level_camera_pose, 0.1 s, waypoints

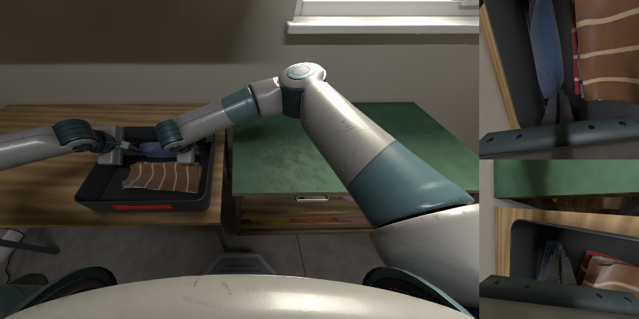R -178 517 439, -1 86 50, 1 50 -86, 4. L -426 516 436, -1 86 51, 2 51 -86, 4. Base. Head 0 52. Camera 552, 0 79 61, 100 0 0
R455629360499586550501550414004 L393629359499586551502551414004 B500500500 E500500

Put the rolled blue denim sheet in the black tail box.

R455629360500587550501550413014 L393629359500586551502551414014 E501500
